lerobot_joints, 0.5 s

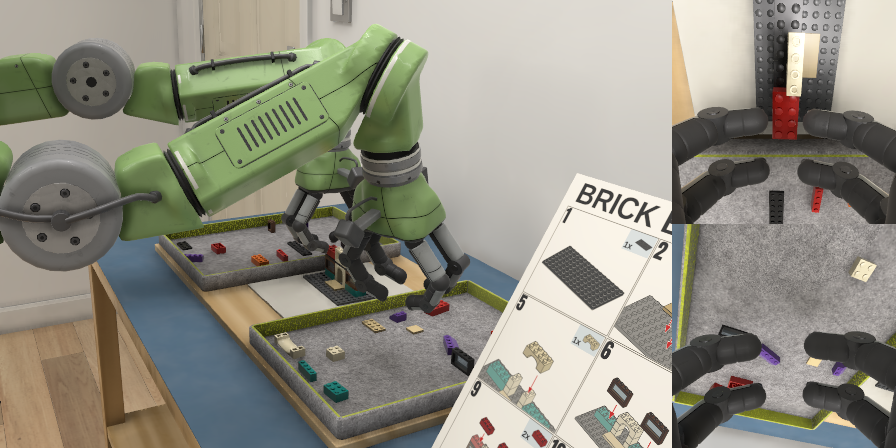R joints 9 -23 83 55 56 -131 -74, 524 -230 101, 22 10 -97, -43 90 0, 24, tips 18 -20 130, 18 20 130, -18 20 131, -18 -20 131. L joints -16 10 76 12 42 -120 57, 569 53 58, 0 -2 -100, -100 0 0, 20, tips 18 18 131, 18 -18 131, -18 -17 131, -18 17 131. Torso joints 665. Base. Camera 113 -865 425, 43 85 -31, 89 -45 1
{"right_j1.pos": 8.6, "right_j2.pos": -22.6, "right_j3.pos": 83.1, "right_j4.pos": 55.4, "right_j5.pos": 55.6, "right_j6.pos": -130.8, "right_j7.pos": -73.6, "right_grip.pos": 19, "right_thumb_x.pos": 18.4, "right_thumb_y.pos": -20.4, "right_thumb_z.pos": 130.2, "right_index_x.pos": 18.4, "right_index_y.pos": 20.0, "right_index_z.pos": 130.5, "right_middle_x.pos": -18.4, "right_middle_y.pos": 19.7, "right_middle_z.pos": 130.8, "right_ring_x.pos": -18.4, "right_ring_y.pos": -20.2, "right_ring_z.pos": 130.5, "left_j1.pos": -15.9, "left_j2.pos": 9.9, "left_j3.pos": 75.6, "left_j4.pos": 11.8, "left_j5.pos": 41.8, "left_j6.pos": -119.6, "left_j7.pos": 56.8, "left_grip.pos": 16, "left_thumb_x.pos": 18.3, "left_thumb_y.pos": 18.4, "left_thumb_z.pos": 130.9, "left_index_x.pos": 18.4, "left_index_y.pos": -17.6, "left_index_z.pos": 130.9, "left_middle_x.pos": -18.4, "left_middle_y.pos": -16.9, "left_middle_z.pos": 130.7, "left_ring_x.pos": -18.4, "left_ring_y.pos": 17.2, "left_ring_z.pos": 130.5, "t1.pos": 664.6, "forward.pos": 0.0, "left.pos": 0.0, "turn_left.pos": 0.0}

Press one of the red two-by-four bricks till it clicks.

{"right_j1.pos": 8.6, "right_j2.pos": -22.6, "right_j3.pos": 83.1, "right_j4.pos": 55.4, "right_j5.pos": 55.6, "right_j6.pos": -130.8, "right_j7.pos": -73.6, "right_grip.pos": 19, "right_thumb_x.pos": 18.4, "right_thumb_y.pos": -20.4, "right_thumb_z.pos": 130.2, "right_index_x.pos": 18.4, "right_index_y.pos": 19.6, "right_index_z.pos": 130.4, "right_middle_x.pos": -18.4, "right_middle_y.pos": 19.0, "right_middle_z.pos": 130.4, "right_ring_x.pos": -18.4, "right_ring_y.pos": -19.5, "right_ring_z.pos": 130.4, "left_j1.pos": -16.5, "left_j2.pos": 10.3, "left_j3.pos": 76.1, "left_j4.pos": 11.6, "left_j5.pos": 41.2, "left_j6.pos": -120.5, "left_j7.pos": 57.2, "left_grip.pos": 6, "left_thumb_x.pos": 18.3, "left_thumb_y.pos": 11.3, "left_thumb_z.pos": 131.0, "left_index_x.pos": 18.4, "left_index_y.pos": -11.1, "left_index_z.pos": 130.9, "left_middle_x.pos": -18.4, "left_middle_y.pos": -10.9, "left_middle_z.pos": 130.8, "left_ring_x.pos": -18.4, "left_ring_y.pos": 11.4, "left_ring_z.pos": 130.6, "t1.pos": 664.6, "forward.pos": 0.1, "left.pos": 0.0, "turn_left.pos": 0.0}
